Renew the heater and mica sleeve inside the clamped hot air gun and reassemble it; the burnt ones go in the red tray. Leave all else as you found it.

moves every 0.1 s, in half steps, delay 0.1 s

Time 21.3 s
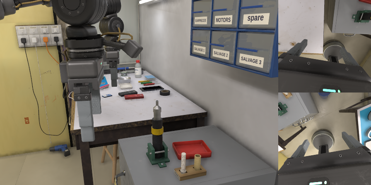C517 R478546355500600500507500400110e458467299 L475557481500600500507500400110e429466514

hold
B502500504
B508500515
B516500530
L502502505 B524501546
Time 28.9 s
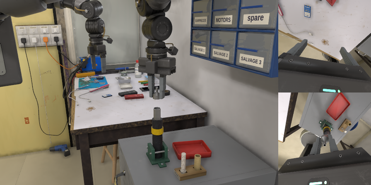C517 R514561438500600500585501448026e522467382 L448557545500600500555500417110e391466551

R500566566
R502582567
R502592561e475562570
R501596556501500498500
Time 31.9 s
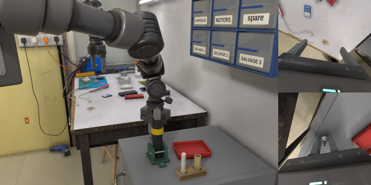C517 R514613464500600500585500448026e503508414 L448557545500600500555500417110e391466551

hold
hold
hold
hold
R500492500e501486503
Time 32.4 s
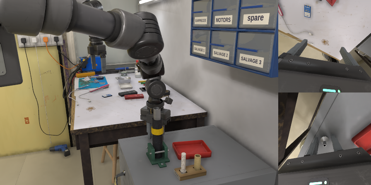C517 R514614464500600500585500448041e503509414 L448557545500600500555500417110e391466551

R501484498
R501468498
R499454497
R500434500500502500500
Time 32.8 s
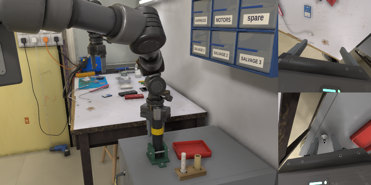C517 R515606464500600500585500448041e506503413 L448557545500600500555500417110e391466551

R500420500500504500500
R500408496500508500500
R499400491500510500513e525426475
R501396481499514502500e527422470
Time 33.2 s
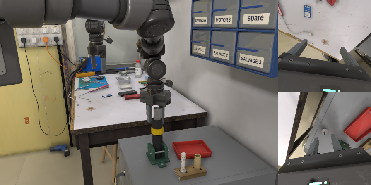C517 R515590463501600501583500444041e511490409 L448557545500600500555500417110e391466551

R499396474497516501500
R499398463499518502500
R498406450500518500500
R500418435500518500500
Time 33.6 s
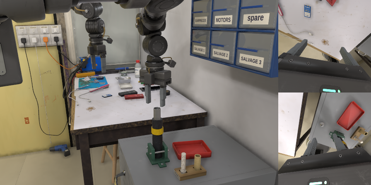C517 R514569456501600500575500434054e517476399 L448557545500600500555500417110e391466551

R499432425499516502500e527448427
R499452416499516502500
R499476416497516501500
R499504426497514501500
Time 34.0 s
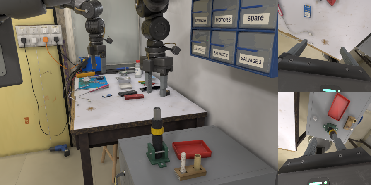C517 R514559440501600500567500426054e522468383 L448557545500600500555500417110e391466551

R499526444499510502500
R499546463499508502500
R500556478
R499566491
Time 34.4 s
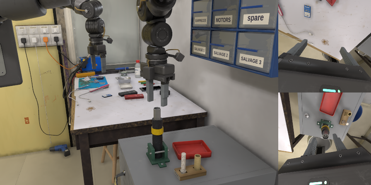C517 R514567431500600500563500422054e525474376 L448557545500600500555500417110e391466551

R501568498
R500568500e499542513
R500564500
R500554500501500498500
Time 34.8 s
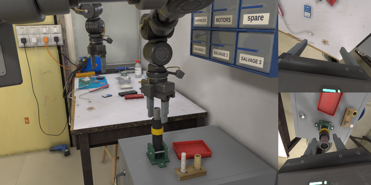C517 R514582431500600499563500422054e525483378 L448557545500600500555500417110e391466551

R498546499
R500530500
R500518500
R500506500
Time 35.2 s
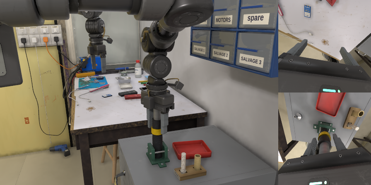C517 R514587431500600500563500422054e525488379 L448557545500600500555500417110e391466551

hold
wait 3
R500500500500500500460
R500500500500500500460
R500500500500500500460
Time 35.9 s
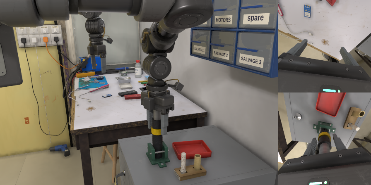C517 R514588431500600500563500422054e525488379 L448557545500600500555500417110e391466551

R500500500500500500460
R500500500500500500490
R501500498500500500490
R500500500500476500490
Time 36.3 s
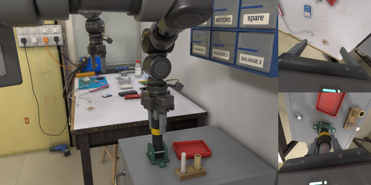C517 R514588431500600500563500423039e525488379 L448557545500600500555500417110e391466551

R500500500500434500500e499486508
R500500500500400500500
R500500500500386500500
R500500500500384500500e498474510
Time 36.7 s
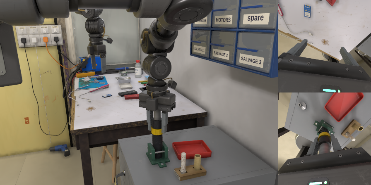C517 R514587431500600500595500470039e525485380 L448557545500600500555500417110e391466551

R500500500500386500500
R500500500500386500500
R500500500500386500500e495476513
R500500500500386500500e497486507
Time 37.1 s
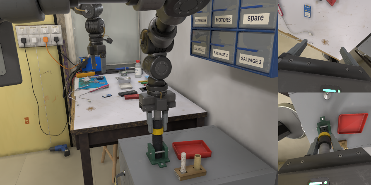C517 R514587431500600500583500556039e524480383 L448557545500600500555500417110e391466551

R500500500500386500500
R500500500500386500500e500502500
R500500500500386500500e501506498
R498500499500386500500
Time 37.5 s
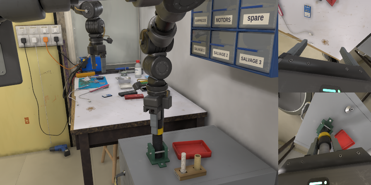C517 R514587431500600500527500596039e524480383 L448557545500600500555500417110e391466551

R498500499500386500500e501502498
R498500499500384500500
R498500499500386500500e501508496
R498500499500384500500
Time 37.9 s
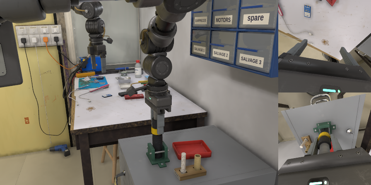C517 R514587431500600500450500586039e524480383 L448557545500600500555500417110e391466551

R498500499500386500500e501506498
R499500497500386500500
R499500497500386500500e501500498
R499500497500386500500e501504498
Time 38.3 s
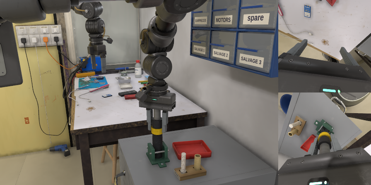C517 R514587431500600500403500524039e524480383 L448557545500600500555500417110e391466551

R501500498500386500500
R501500498500386500500e500502500
R501500498500386500500
R501500498500386500500e501504496
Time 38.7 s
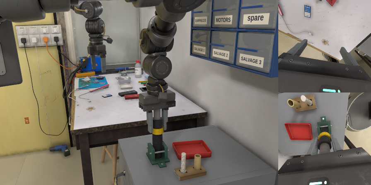C517 R514587431500600500415500447039e524480383 L448557545500600500555500417110e391466551

R501500498500386500500
R501500498500386500500
R501500498500388500500
R501500498500412500500
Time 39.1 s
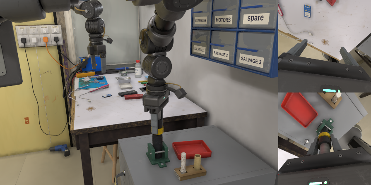C517 R514587431500600500479500402039e523478385 L448557545500600500555500417110e391466551

R501500498500452500500
hold
R501500498500498500500
hold
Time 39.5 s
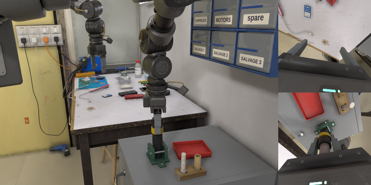C517 R514587431500600500500500400039e523477385 L448557545500600500555500417110e391466551

hold
R501500498500500500510
hold
hold
R500500500500502500500
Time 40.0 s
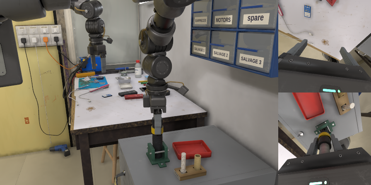C517 R514587430500600500501500400049e523477385 L448557545500600500555500417110e391466551

R500500500500508500500
R499500502500546500500
R500500500500586500500
R500500500500610500500
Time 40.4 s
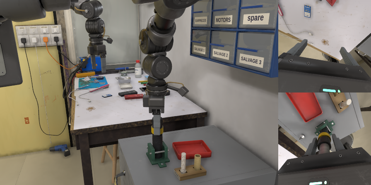C517 R514587431500600500471500404049e523479384 L448557545500600500555500417110e391466551

R501500498500614500500
R500500500500616500500
R500500500500614500500
R500500500500616500500
